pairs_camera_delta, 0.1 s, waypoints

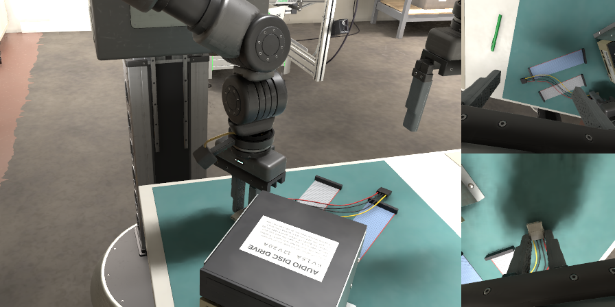R 25 93 750, -4 84 53, -74 -38 55, 22. L 304 -52 623, -4 84 53, -95 13 -28, 110. Camera 504, 4 -84 -53

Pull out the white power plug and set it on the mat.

R: position x=-1 y=+12 z=+7 rotation rx=+0.0 ry=-0.3 rz=-0.4 grip=-21 | L: position x=+0 y=+0 z=+0
